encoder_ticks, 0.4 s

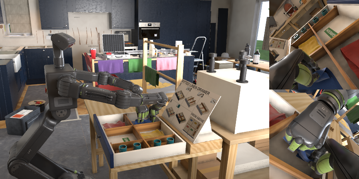R joints 78 33 -86 49 121 -70 -79, 590 -202 58, 1 2 -100, 7 100 2, 0, tips 17 33 124, 24 47 125, 6 46 125, -10 43 56, -22 42 51. L joints 80 -9 -94 46 112 -53 -49, 504 -187 57, 0 -2 -100, 6 100 -2, 0, tips 14 -30 124, 24 -44 124, 5 -45 124, -10 -43 56, -22 -42 51. Torso joints 373. Base. Camera -96 -1544 717, 36 89 -28, 93 -38 0
2935,2419,1073,2607,3428,1246,1152,0,17,33,124,24,47,125,6,46,125,-10,43,56,-22,42,51,2954,1946,983,2573,3322,1446,1489,0,14,-30,124,24,-44,124,5,-45,124,-10,-43,56,-22,-42,51,373,0,0,2048

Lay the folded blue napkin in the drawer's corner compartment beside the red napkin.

2922,2419,1078,2592,3427,1245,1132,0,17,53,117,20,37,121,5,37,120,-10,43,56,-22,42,51,2938,1926,985,2542,3318,1449,1473,0,16,-47,118,20,-38,121,5,-38,120,-10,-43,56,-21,-41,52,373,0,0,2048
